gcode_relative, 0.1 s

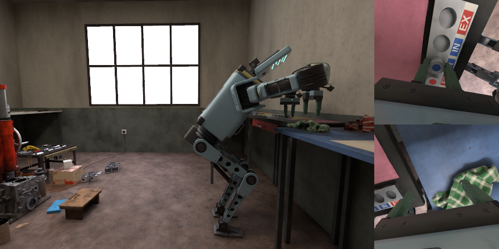R 423 -264 870, 0 0 -100, 0 -100 0, 110. L 408 -30 840, 0 -1 -100, -100 -5 0, 34. Base. Camera -177 -1365 921, -9 99 -11, 100 9 0

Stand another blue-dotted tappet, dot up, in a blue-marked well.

T2 G91 G1 X0.0 Y0.0 Z-1.3 A0.0 B0.0 C0.0 S30.5
